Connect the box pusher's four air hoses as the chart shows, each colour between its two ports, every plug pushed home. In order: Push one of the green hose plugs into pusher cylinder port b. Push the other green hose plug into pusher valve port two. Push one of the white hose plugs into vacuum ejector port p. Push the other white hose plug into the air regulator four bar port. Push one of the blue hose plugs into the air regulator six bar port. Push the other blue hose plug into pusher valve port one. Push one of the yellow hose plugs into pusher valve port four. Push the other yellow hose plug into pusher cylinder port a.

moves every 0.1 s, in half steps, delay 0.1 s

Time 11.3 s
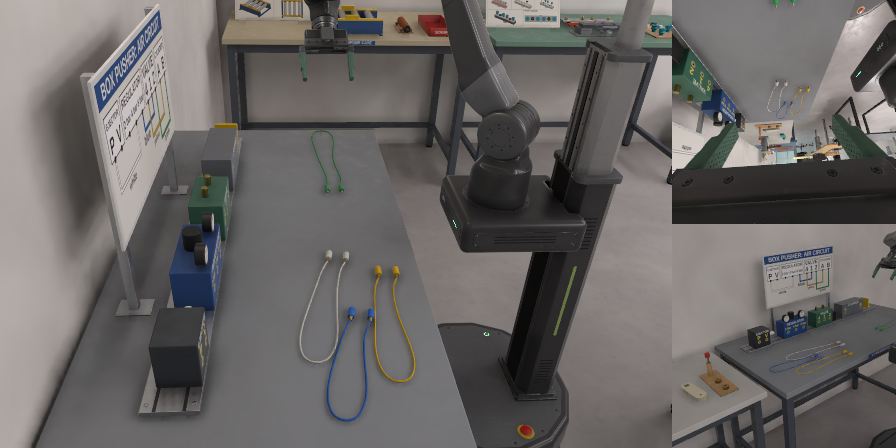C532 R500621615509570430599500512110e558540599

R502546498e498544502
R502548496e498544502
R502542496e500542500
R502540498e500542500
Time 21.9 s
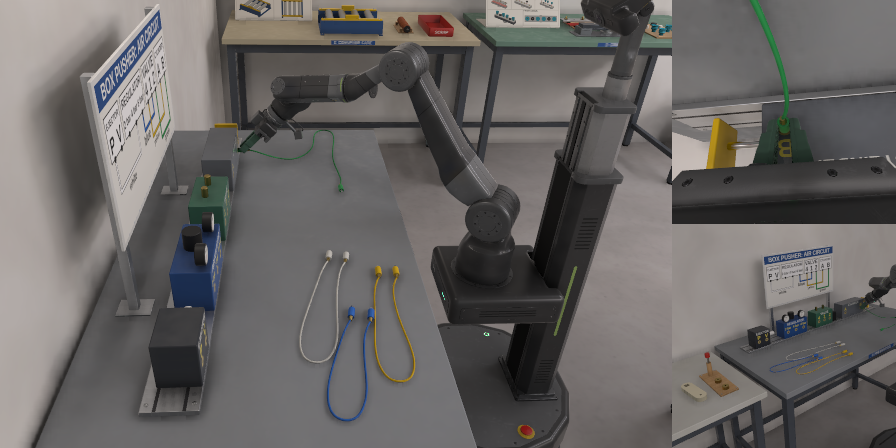C532 R436686647430571496506500400013e546605598

R504498497
hold
hold
R502496496500498500516
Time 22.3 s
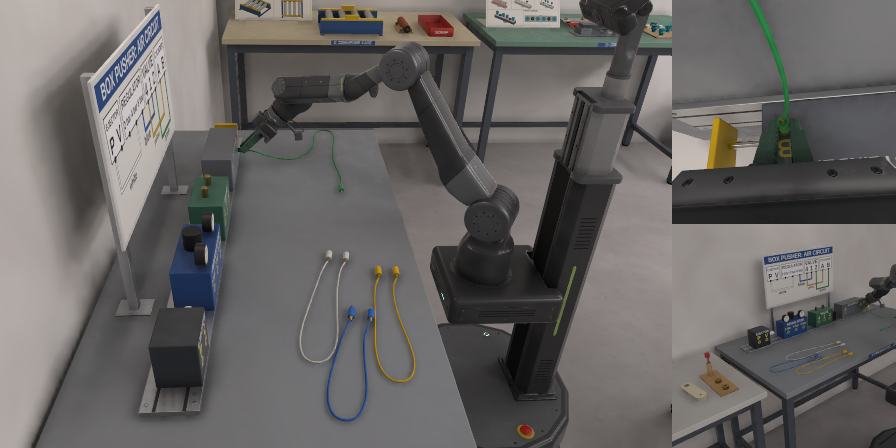C532 R436686647429570496506500400013e546605598

hold
hold
hold
hold
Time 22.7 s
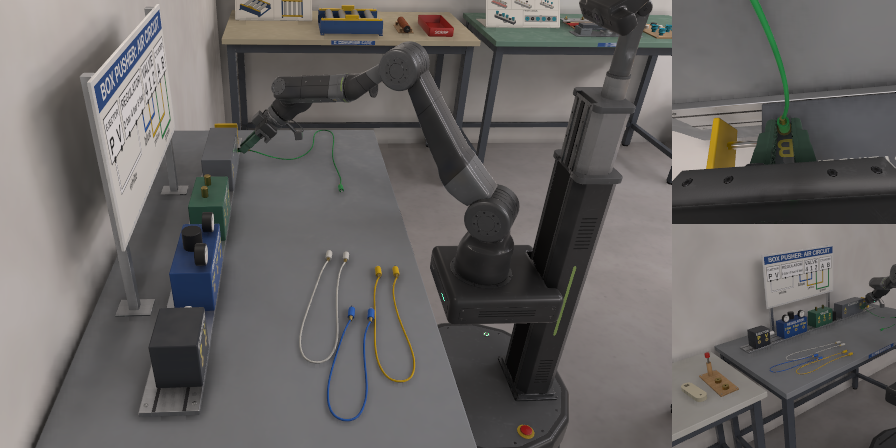C532 R436685647429571496506500400027e546605598

hold
R506494499
R514482500
R526466499500498500500
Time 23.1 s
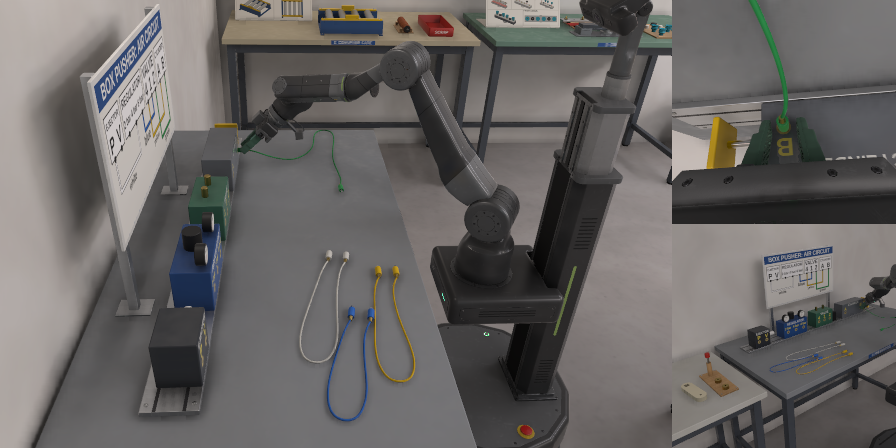C532 R437685647429570496506500400029e547604598

R539450497500494498500
R551440492501488494500
R562434490502482488500
R566436486502474486500
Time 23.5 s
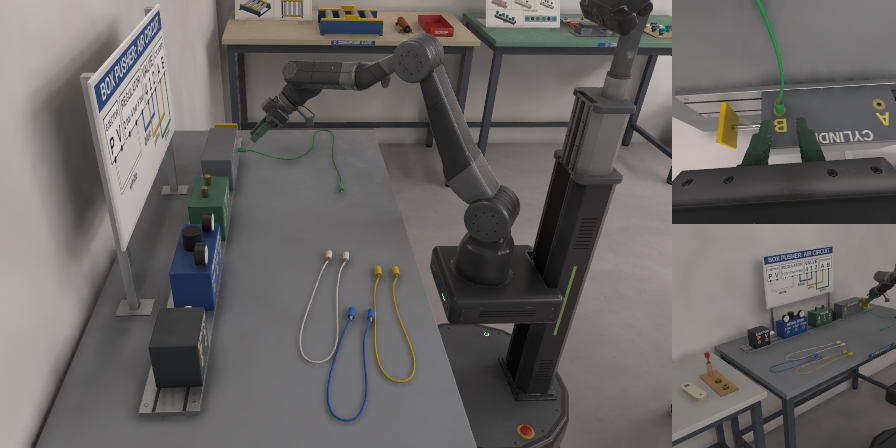C532 R446674646432573491513500401029e554599596

R565446482504470486500
R559458481504468488500
R555466479504464488500
R553472481503464490500
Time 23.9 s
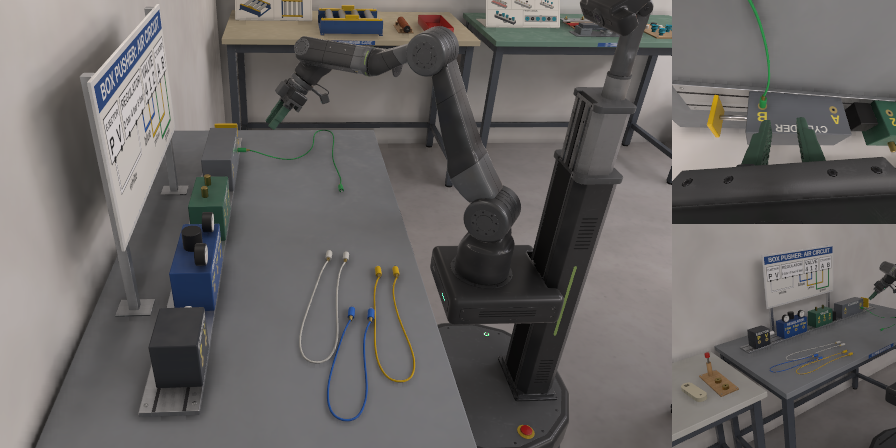C532 R460663642442579479535500406029e562594595

R551476480503464490500
R549482480505464493500
R549486480505464495500
R549488480503464494500
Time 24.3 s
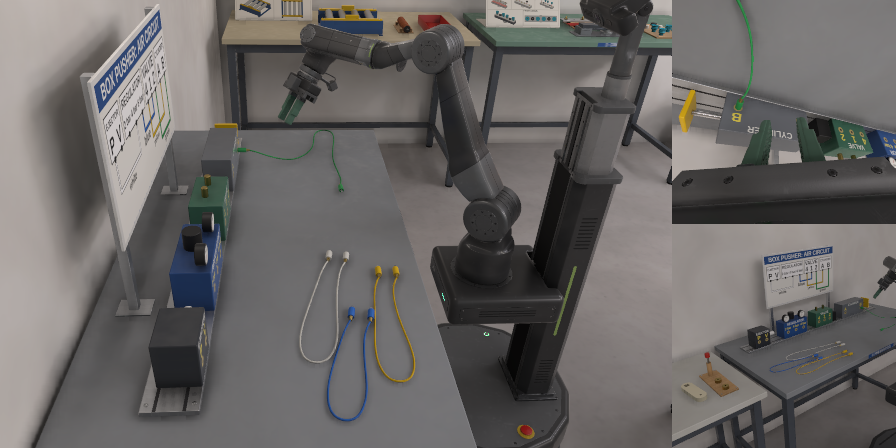C532 R470659638454583468559501419029e565593595

R547490480502464496500
R545492480502464498500
R545494480502464498500
R545498480500464498500
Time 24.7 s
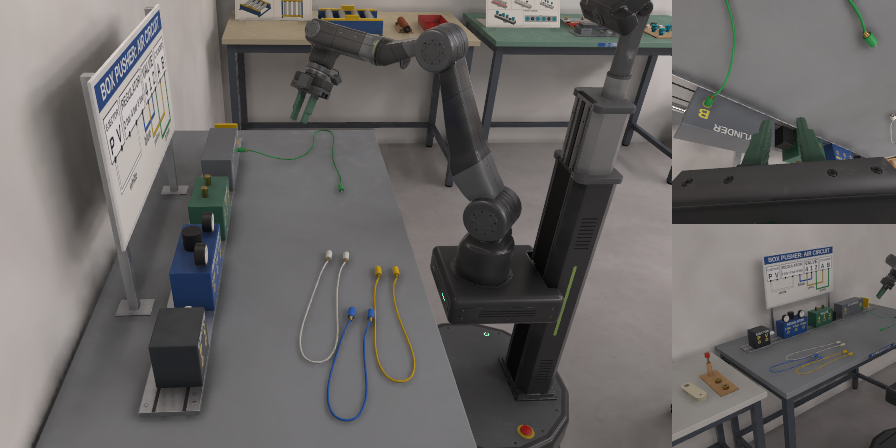C532 R480657634466585459578501438029e567592595

R545500480500464498500
R545502480500464500500
R545504480498464502500
R545508480496464501500
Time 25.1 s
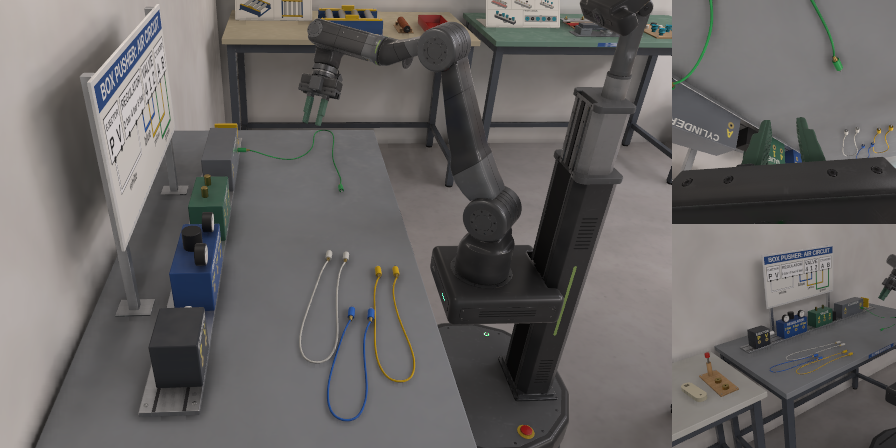C532 R490657630479585451592501462029e568591594

R545510480496464499500
R545514478496464499500
R545518476492464501500
R545522476490466501500
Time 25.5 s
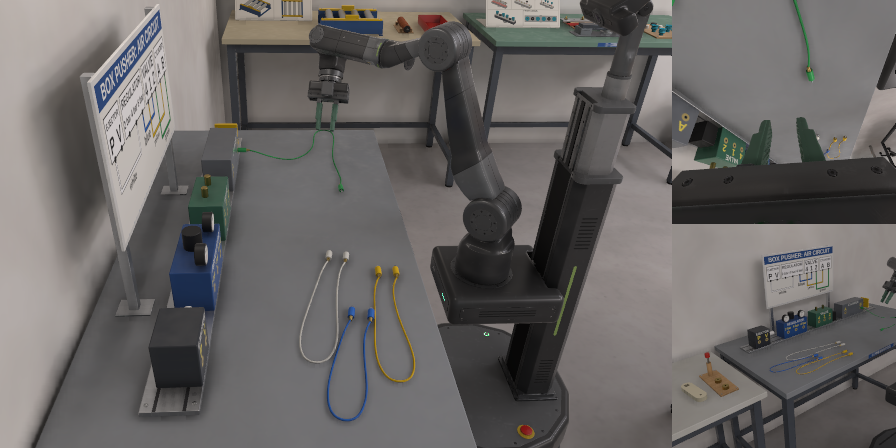C532 R499660626493583444599500488029e569591594

R541528475490470499500
R536532474490476499500
R527536475492482499500
R519532480494488499500
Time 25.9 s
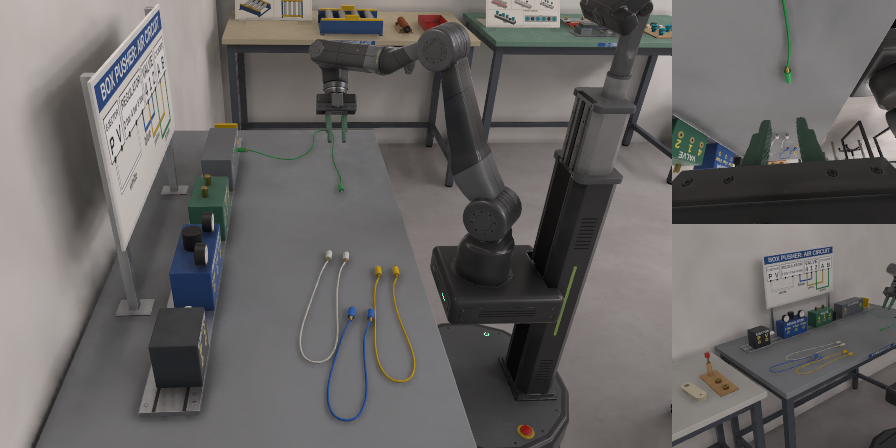C532 R508667620506578438600500509029e568592595

R510526485496494499500
R505516491
hold
hold
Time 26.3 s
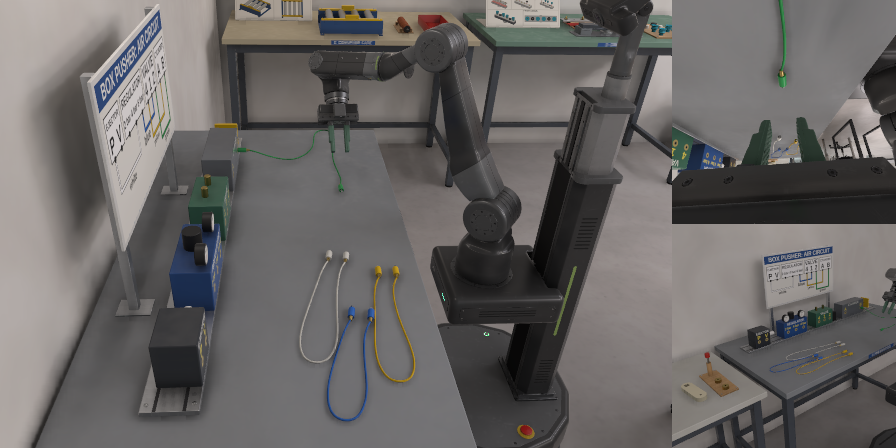C532 R509672618508576436599500513029e567592595

hold
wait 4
R501506496
R501516492
R504530484
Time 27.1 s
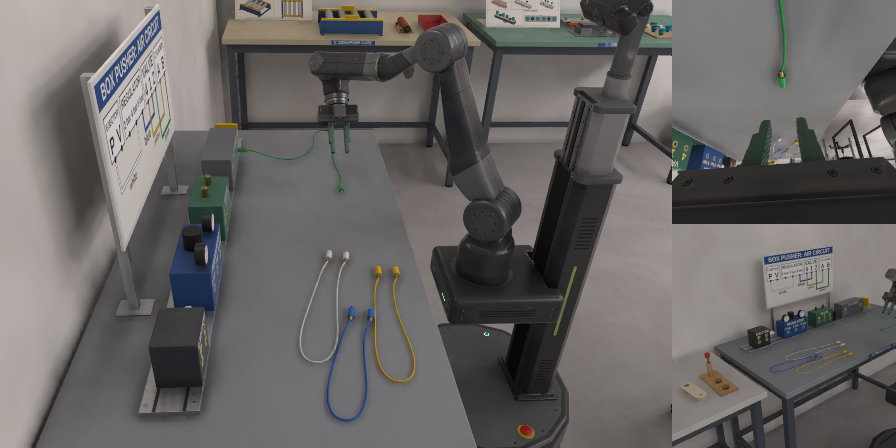C532 R509673618508576436599500513029e567592595

R505540480
R505548478
R505552478
R505552480
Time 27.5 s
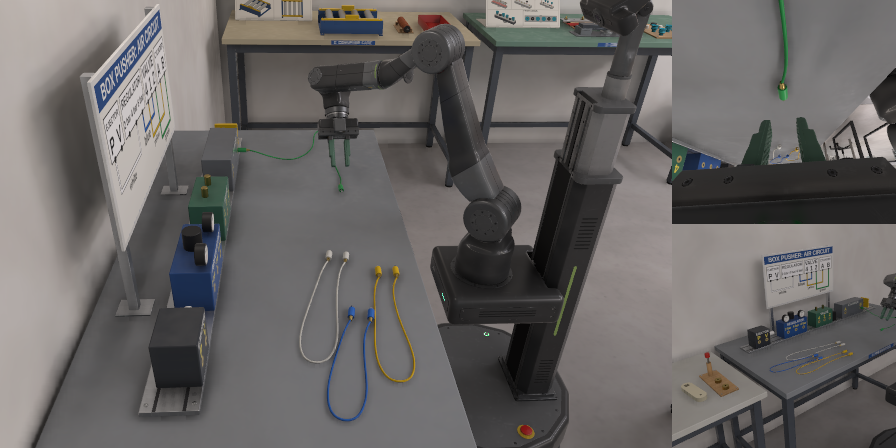C532 R510684613508576436599500513029e564593595

R504550482502500500500
R502542486
R501534490
R503524494
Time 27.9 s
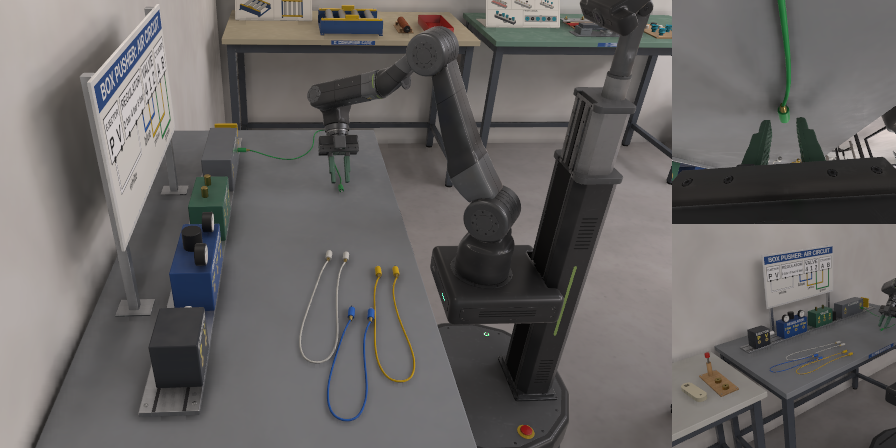C532 R510693610508577436599500513029e562594595

R502514498
hold
R502500498
R502498498500500500471
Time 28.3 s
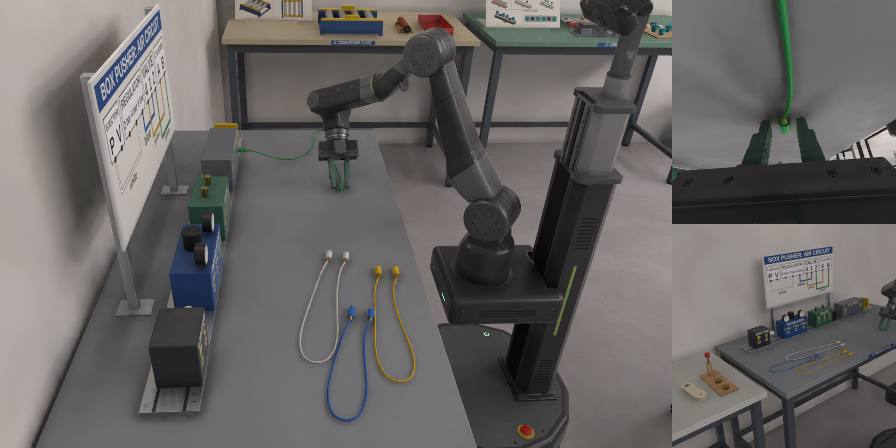C532 R510696610508577436599500513029e560595596

hold
hold
hold
hold
hold
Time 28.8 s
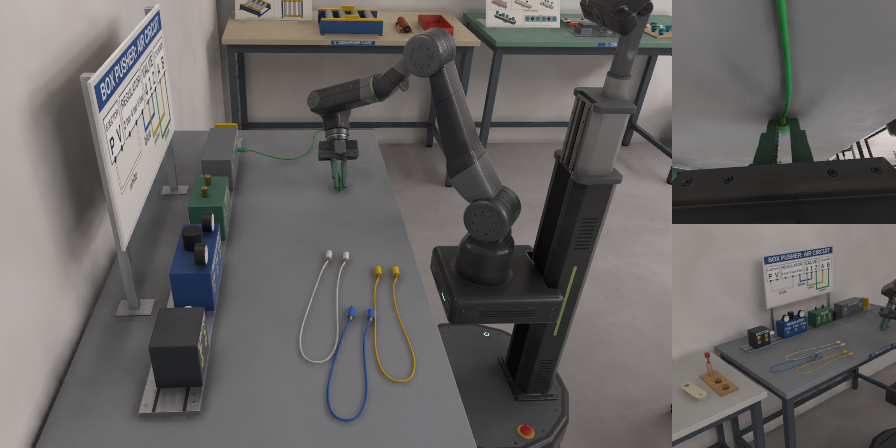C532 R510696610509577436599500513013e560595596

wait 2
R502486498
R502468496500502500500
R501448494502506500500
R501432490504510501500
R499424480504518501500
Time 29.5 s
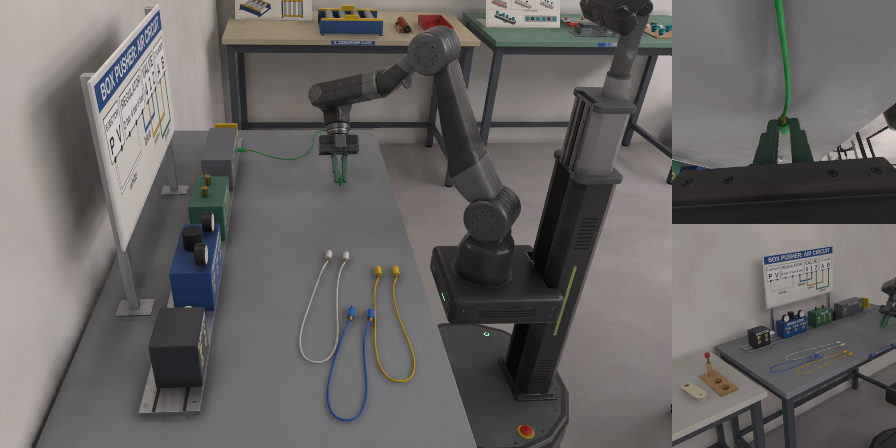C532 R510690610507577437599500511013e564593594

R494426471506528501500
R490440468506532501500
R486456468504534501500
R482468467504536501500
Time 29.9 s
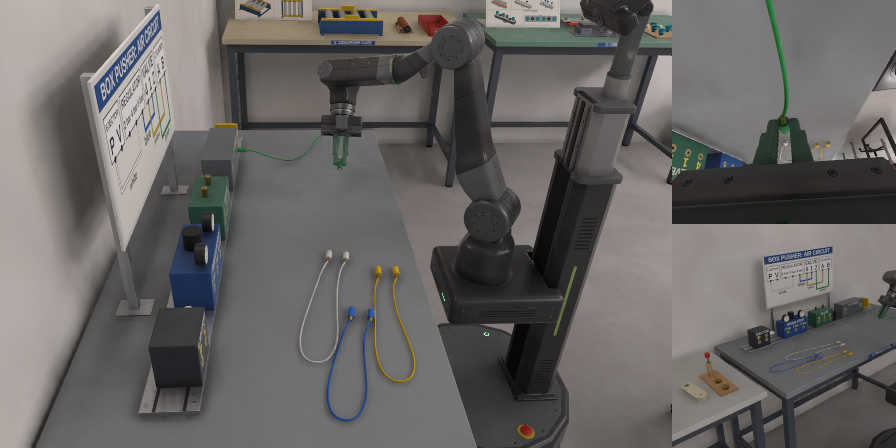C532 R509675605495580440600500492013e575587585

R480474467504536499500
R478482467502536498500
R476488469502536500500
R476490471502536500500
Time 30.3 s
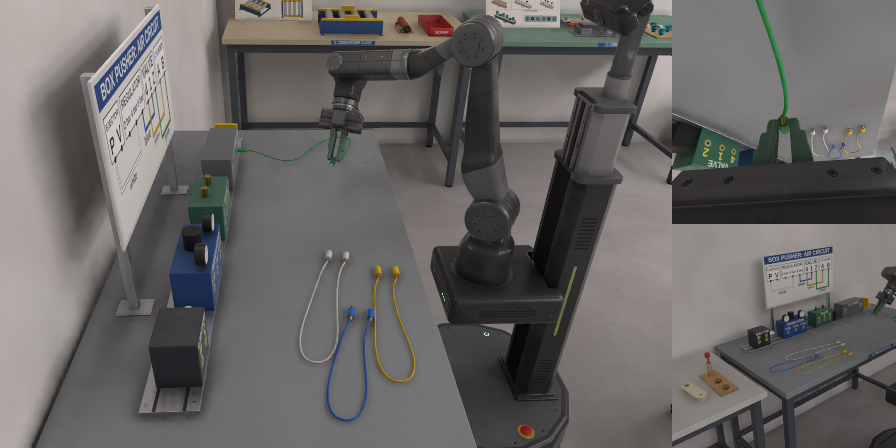C532 R504669598480581445594499466013e584583579

R474492470502536500500
R472496468502536500500
R470500468500538500500
R466502469500538502500
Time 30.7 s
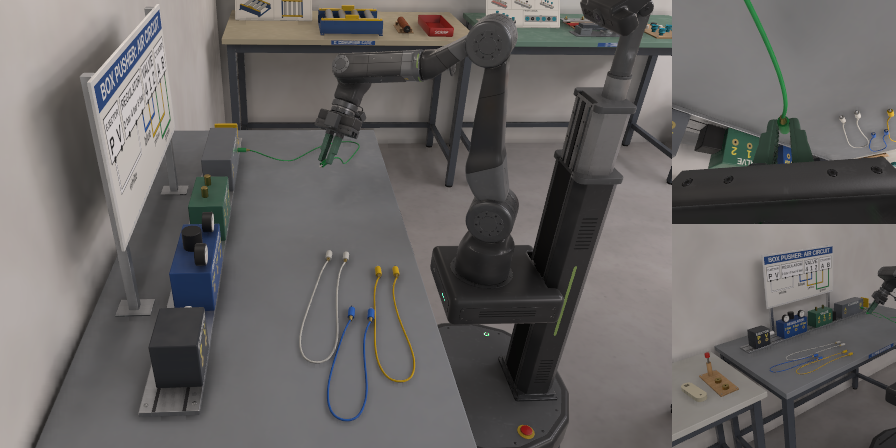C532 R498668591467582454581500441013e590582573

R465506471500536502500
R463508471500536502500
R459510471500536502500
R456514468498536502500
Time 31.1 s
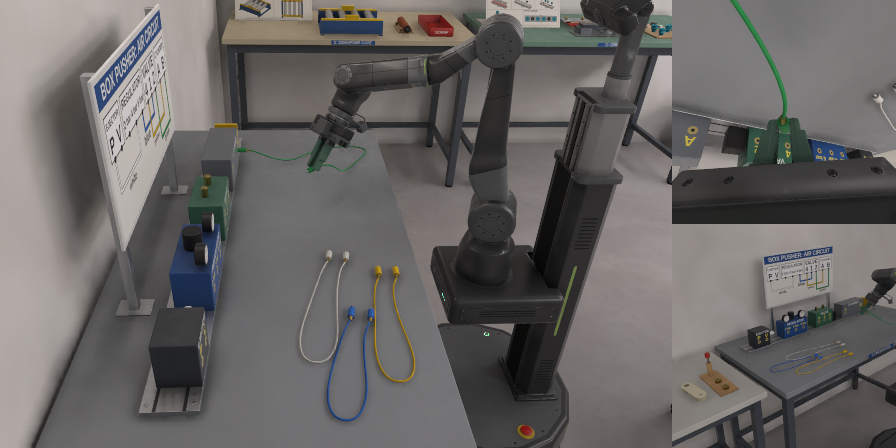C532 R490670585455582465561500421013e593581570

R454518468498536504500
R449520469499536504500
R443524471499536504500
R435530470497534506500
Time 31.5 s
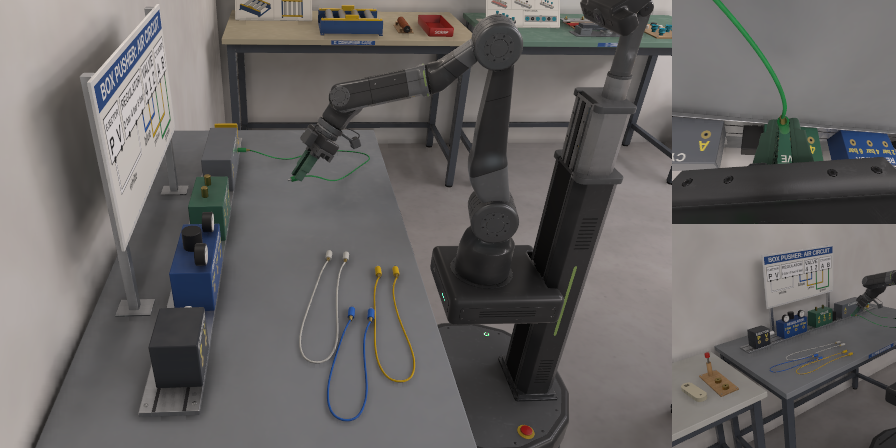C532 R479673578445581478537500407013e590582568

R429534471497532508500
R425534474499528508500
R424532476499522506500
R434528483499514504500
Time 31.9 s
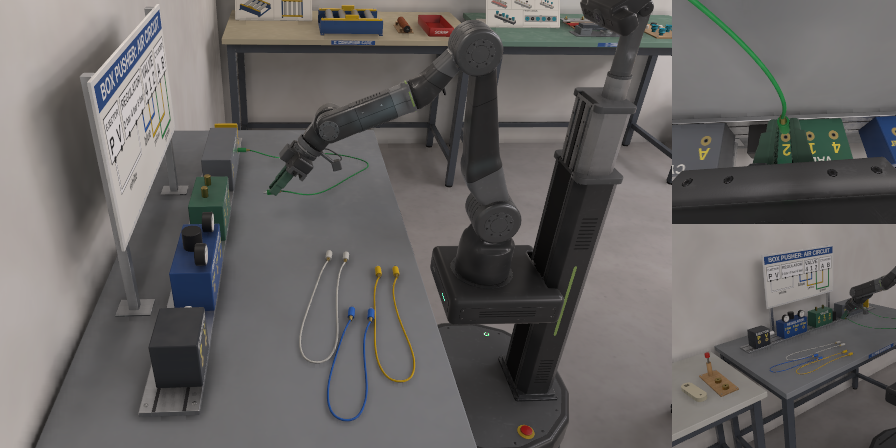C532 R464681572438578491514500401013e577585565

R447522491499508504500
R462512495
R474506499
R488502500
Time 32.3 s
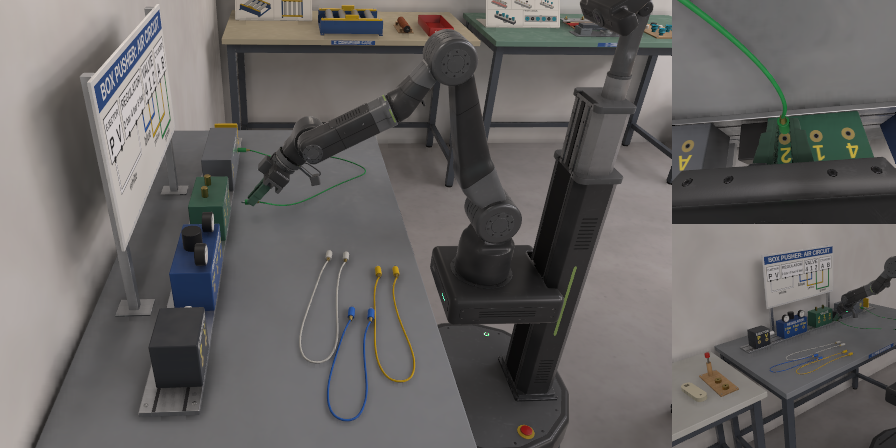C532 R451686569436577495507500400013e565589563

hold
hold
hold
hold
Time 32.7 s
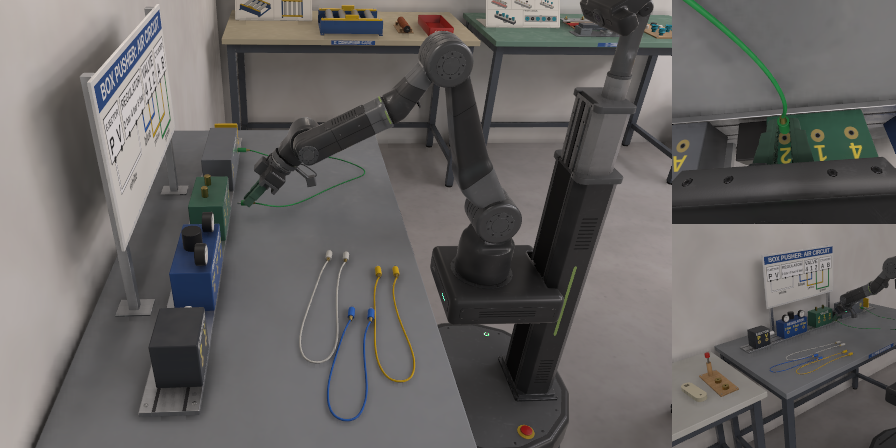C532 R449686569436577495507500400013e563590563

hold
R502498502
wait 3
R494496499
R484496500
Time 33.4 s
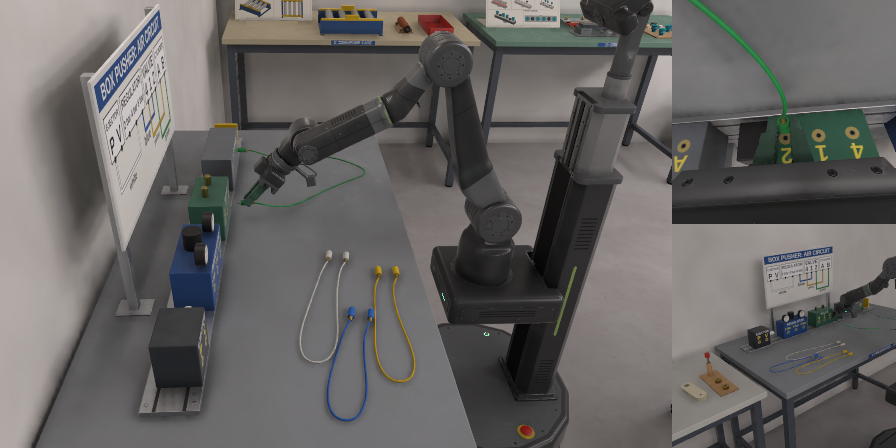C532 R449686569436577495507500400013e563590563

R480496499
R482498498
R484498498
R484498498
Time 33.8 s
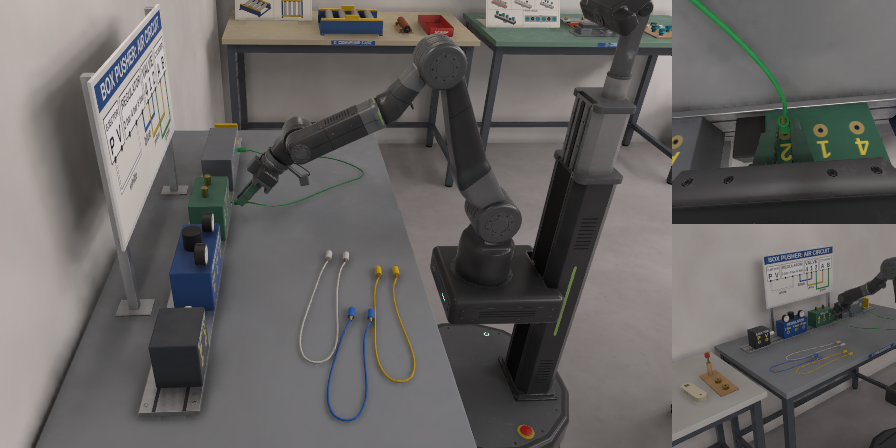C532 R445686569436577495507500400013e560591563

R484496500
R482498498502500502500
R480498497
R476498497
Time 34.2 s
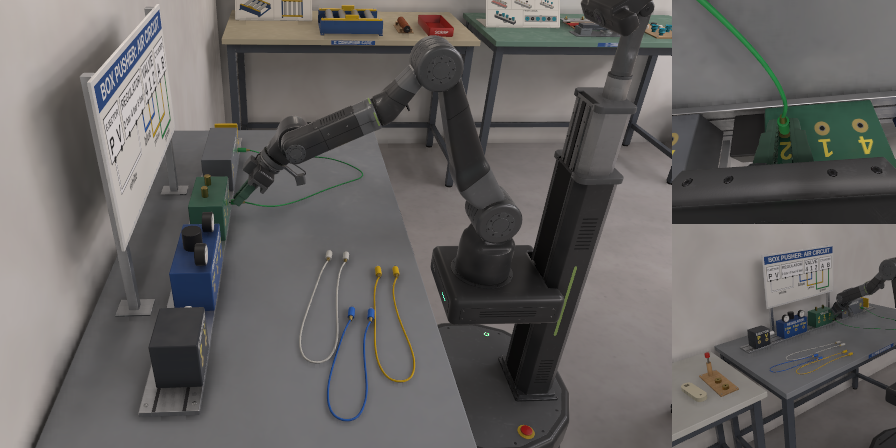C532 R443686569437578496507500400013e558592562

hold
hold
hold
R494498499
R502498500
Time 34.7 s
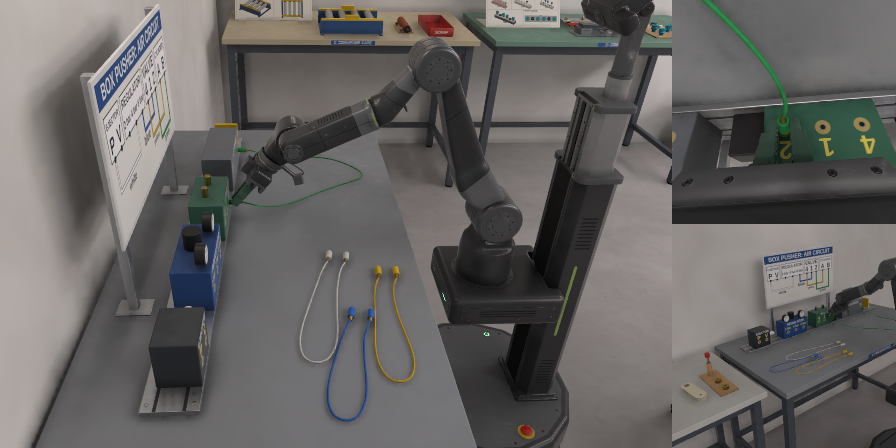C532 R442686569437578496507500400013e557593562

R504498501
hold
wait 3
R504496499
hold
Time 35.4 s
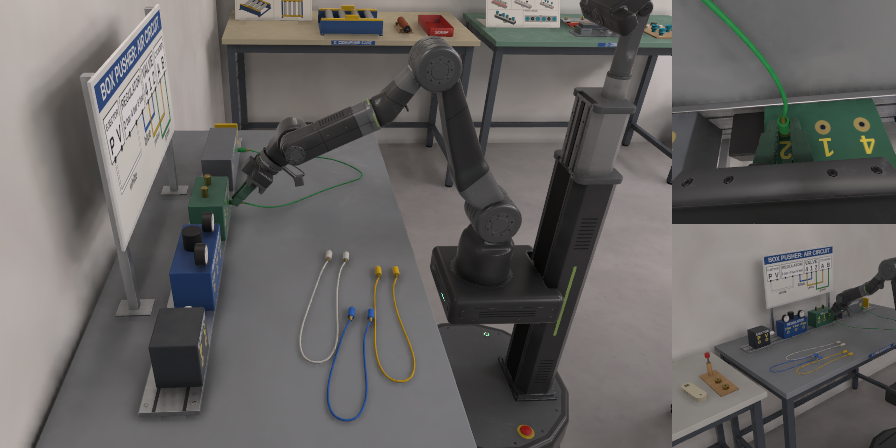C532 R442686569436577496507500400013e558592562

hold
R506496501500500500516
hold
hold
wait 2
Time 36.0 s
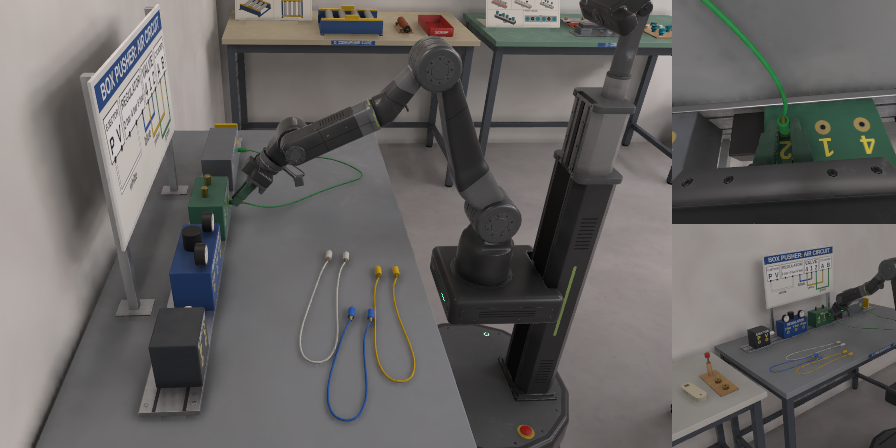C532 R442686569436577496507500400023e558592562

hold
R504494499
R514482500
R528466500500504500500
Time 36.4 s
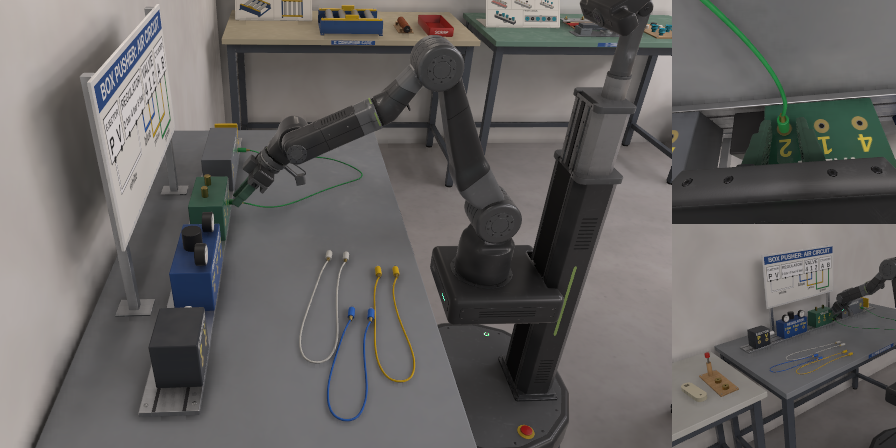C532 R443685569436577496507500400029e559592562

R543452495500506498500
R558442487498512498500
R569438481499520496500
R574444473501528494500
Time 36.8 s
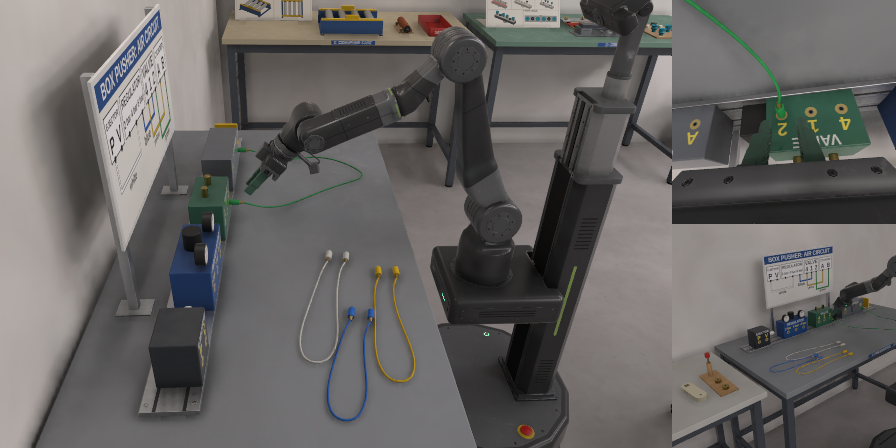C532 R453674567437577500499500400029e570587562

R571454469501534496500
R563464466500536498500
R557472465498536498500
R553478464498536498500
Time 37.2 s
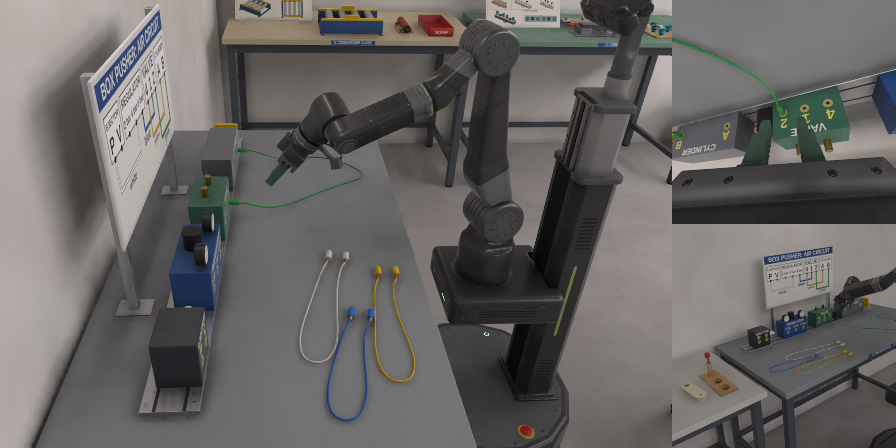C532 R468664560441579516474501403029e585583561

R549482466498538498500
R545488465500538500500
R543492465500536500500
R541494465500536500500
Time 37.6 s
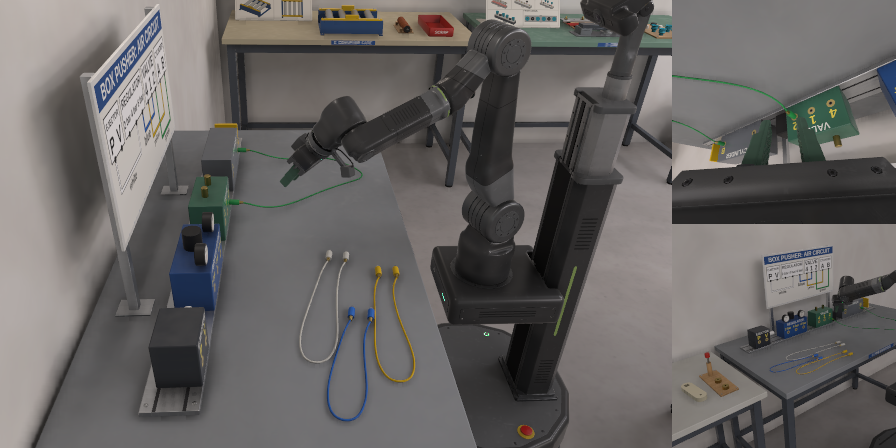C532 R478661552448579532448500414029e590582559

R537496464500538502500
R535500464500538502500
R535502464502536500500
R533504464502536500500
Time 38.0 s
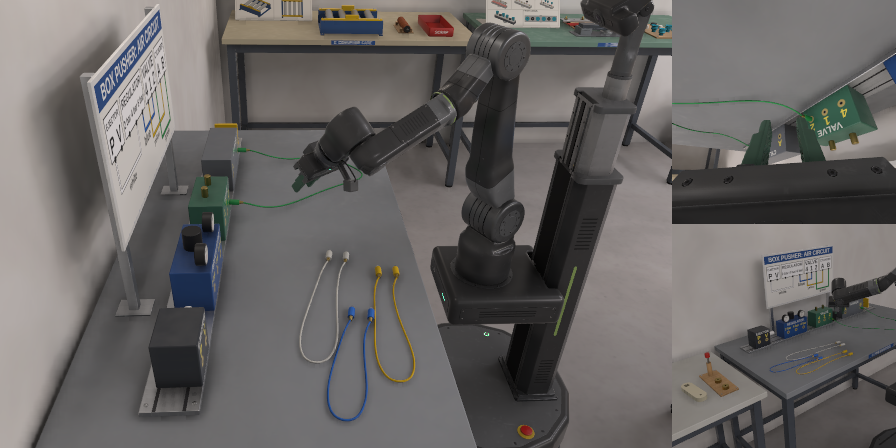C532 R486660544458579545426500432029e589583555

R533508464502538502500
R531508466504538502500
R529512465504536501500
R527514463504536501500
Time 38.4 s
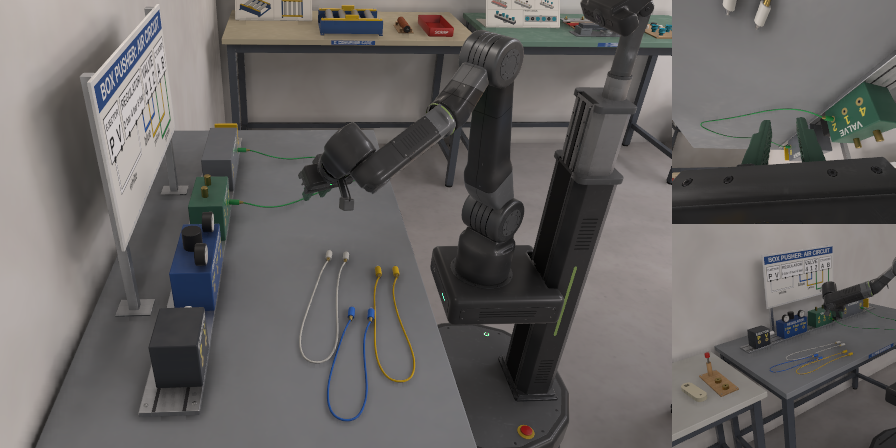C532 R493662536472577558410500456029e584585548

R527516465506538503500
R525522465506538503500
R523526465506536501500
R520532468506534499500
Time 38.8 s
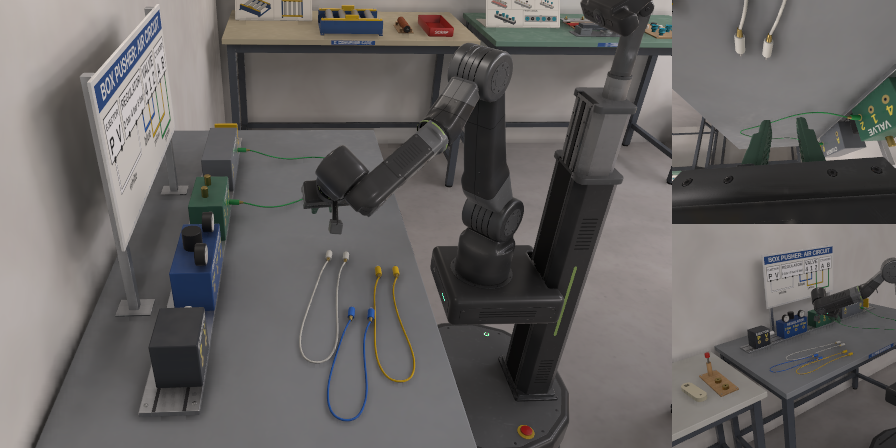C532 R499667528488574566401499483029e576589538

R518538472506532501500
R513542477506528501500
R510544487506522499500
R506540497504514499500
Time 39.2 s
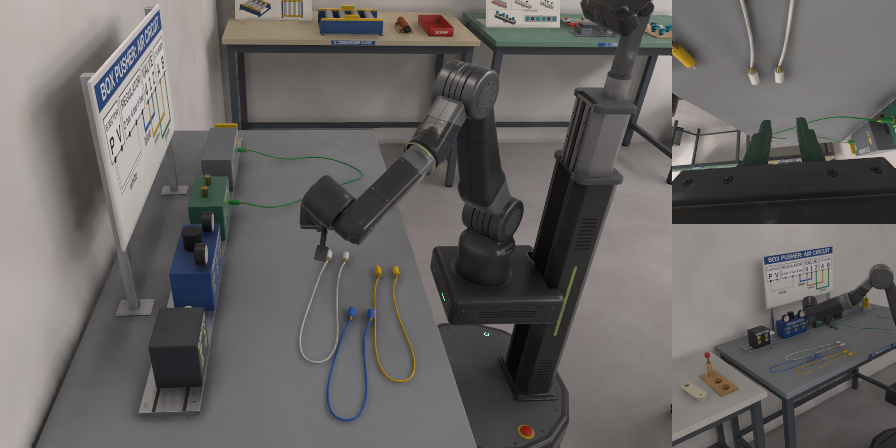C532 R502675521504570571400500506029e568595528

R503530504502506500500
R503518506500502500500
hold
hold
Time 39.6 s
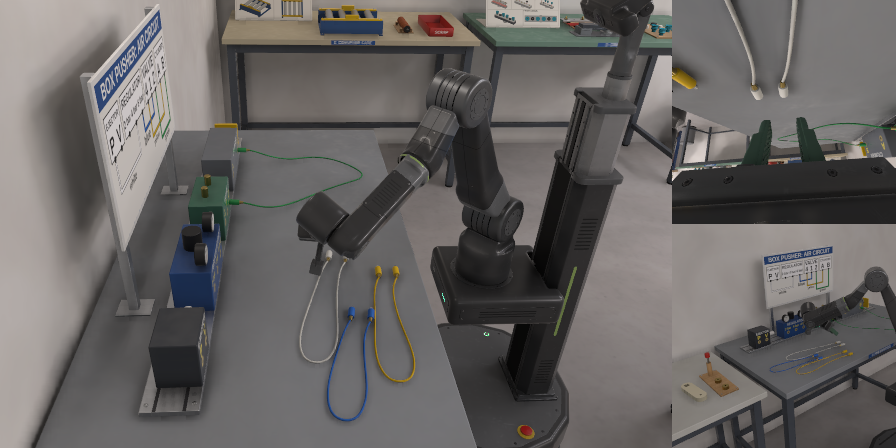C532 R502681522508569572401500510029e565598525

R502498502
hold
hold
hold
R499498504
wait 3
R501506506
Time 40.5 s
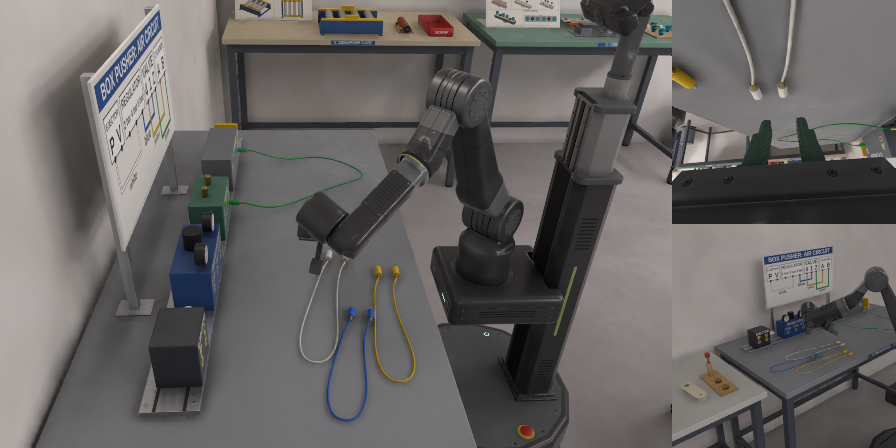C532 R502681522507569572401500510029e565598525

R501512510
R502522514
R504532519
R502538518
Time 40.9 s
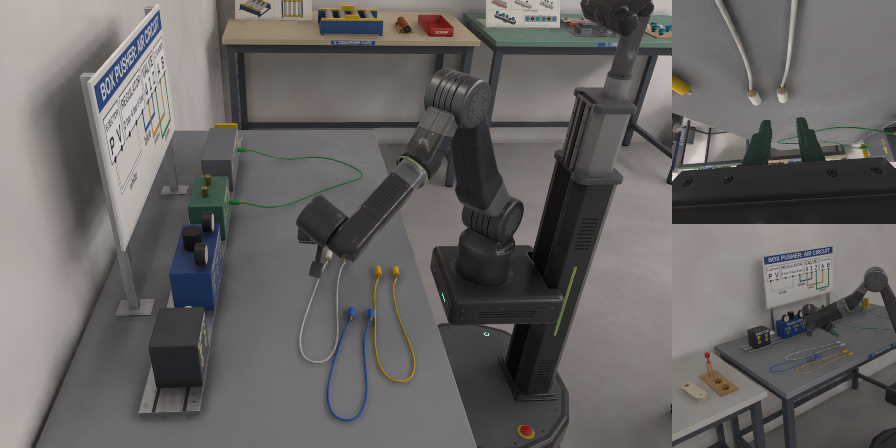C532 R502685524507569572401500510029e564598525

R502542516
R502538512
R503528508
R501518504
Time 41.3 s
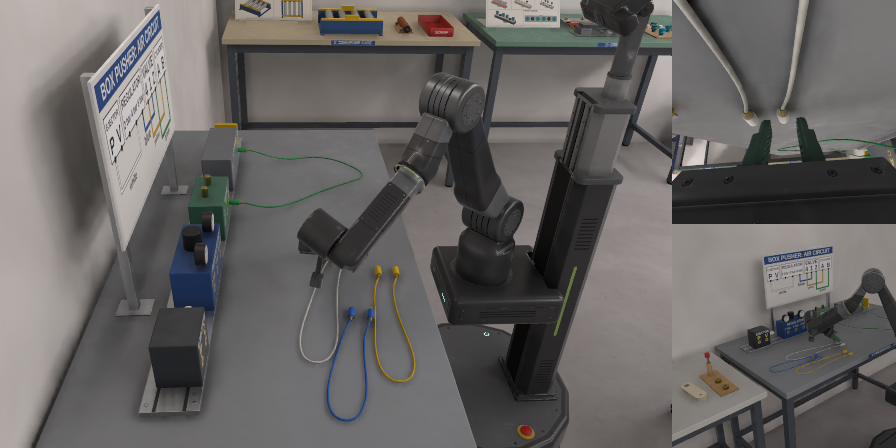C532 R502694527508569572401500510029e561600524

R502512502
R502506502
hold
hold
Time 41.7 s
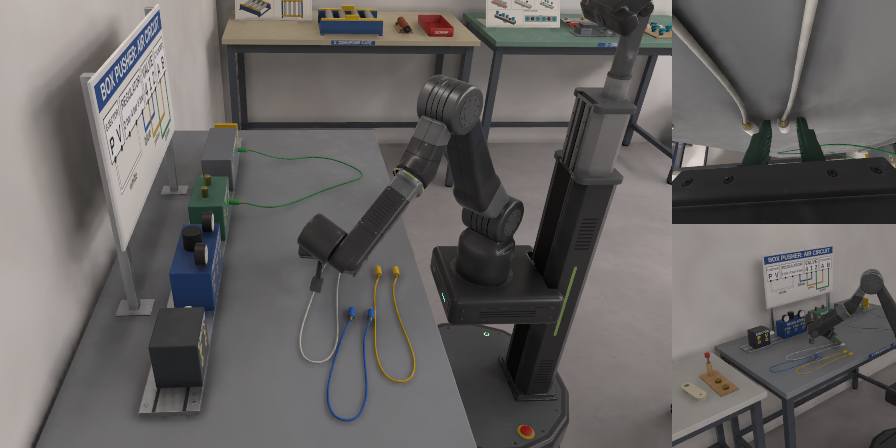C532 R502696527507569572401500510029e560601523

R502498502498500500471
hold
hold
hold
hold
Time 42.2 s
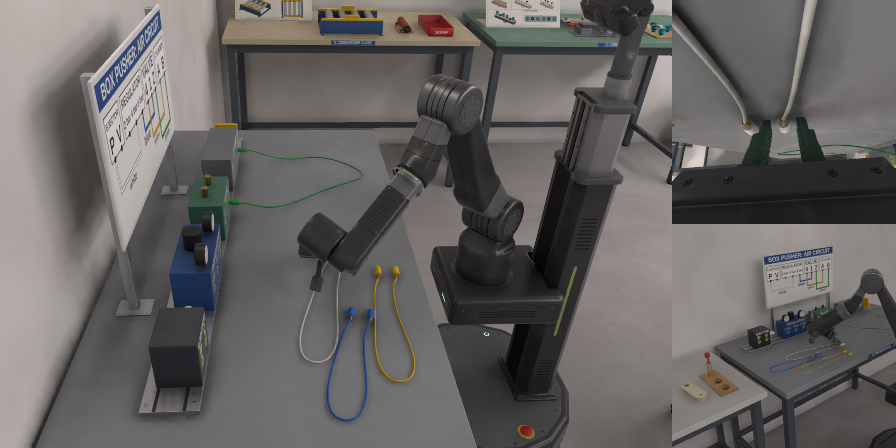C532 R502696527508569572401500510029e560601524

hold
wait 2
R500484500
R500466498500500502500
R499448490500494502500
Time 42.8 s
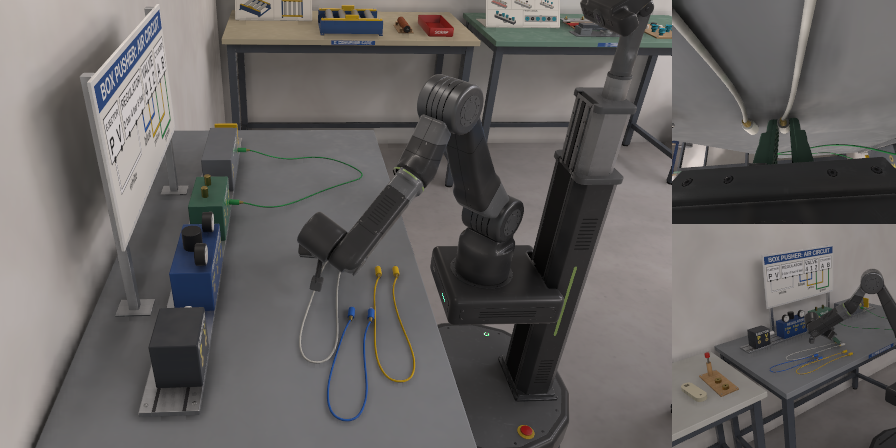C532 R502695527508569572401500510013e561600524

R495434479500488500500
R489434460500478500500
R485442444502470500500
R484458435502464500500
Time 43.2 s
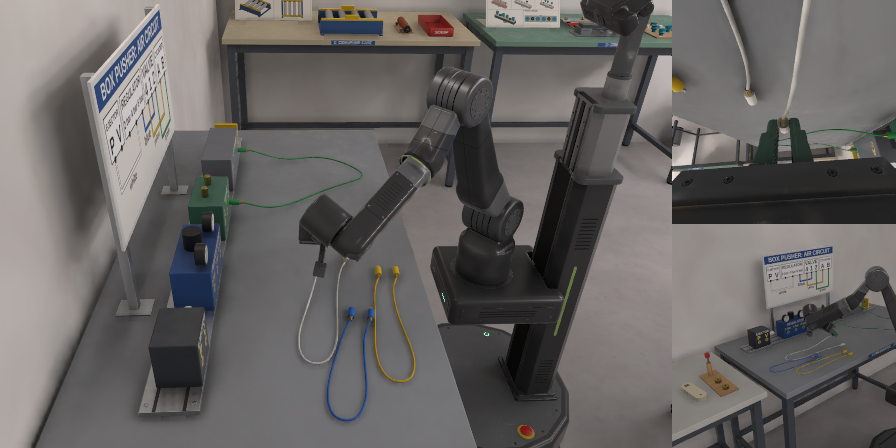C532 R500682522500570572400500501013e566597526

R482472437500464500500
R482480437500464500500
R482486435500462500500
R482490435500462500500
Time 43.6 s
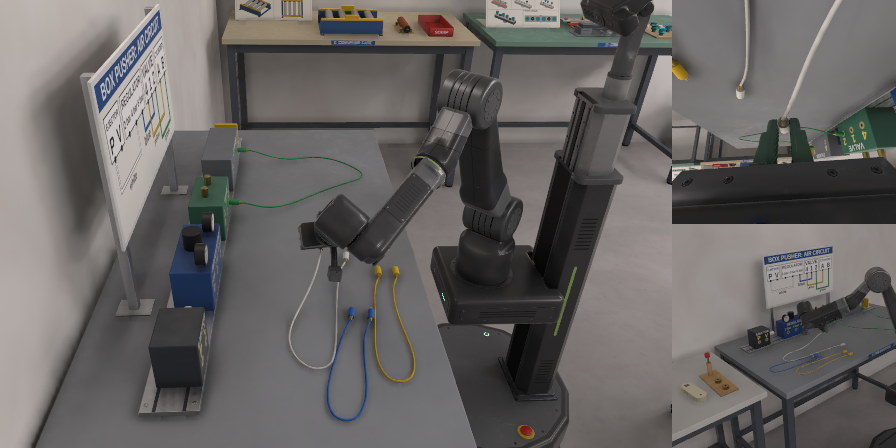C532 R496675507481569570403500474013e570597522

R482492437498464502500
R480494437498464502500
R482496435500462500500
R482500435500462500500
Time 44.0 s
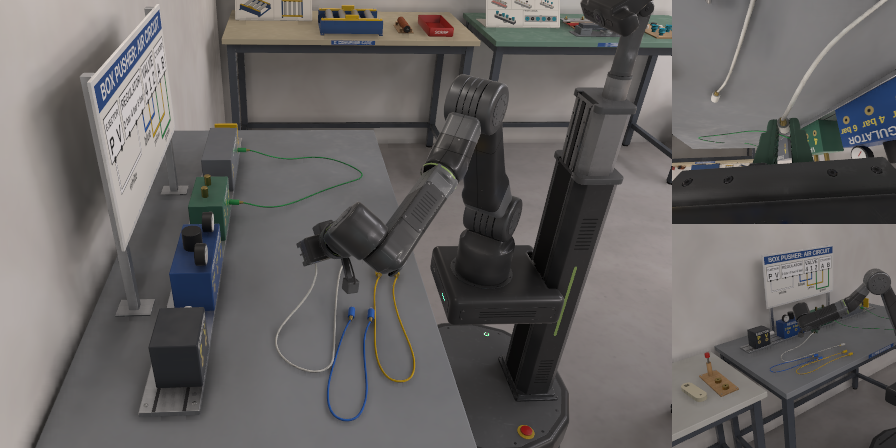C532 R492674493462569562415500448013e572599518

R482500433500462500500
R480502435500462500500
R480504433498464500500
R480504433498464500500
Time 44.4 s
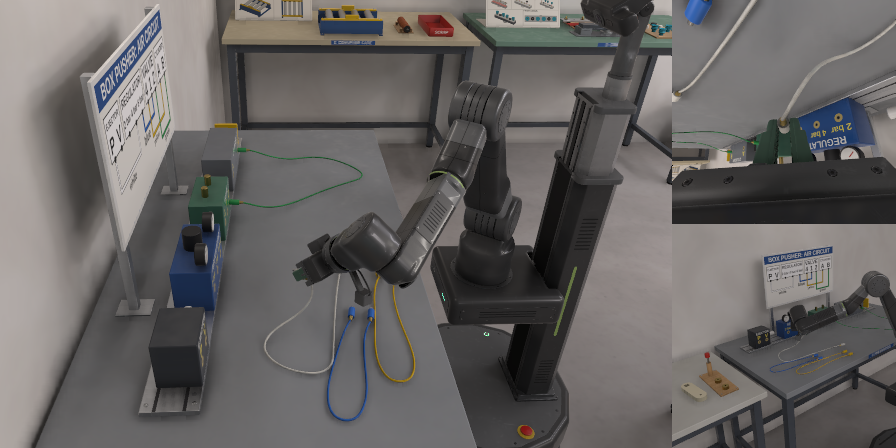C532 R487674478447569549433501426013e573600514

R480506433500462502500
R478506433500462502500
R478508433498462500500
R476510432498462500500
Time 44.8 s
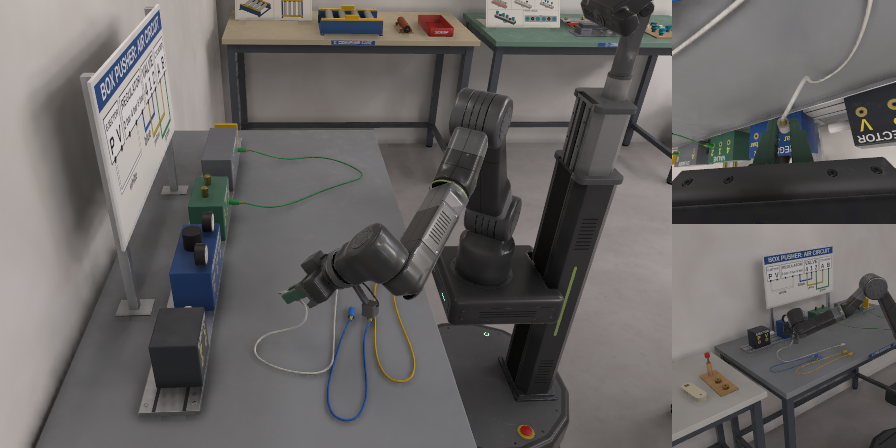C532 R482676462435569532456501410013e573603510

R473512430500464500500
R469516429500464500500
R462520431498464500500
R454520434498466500500
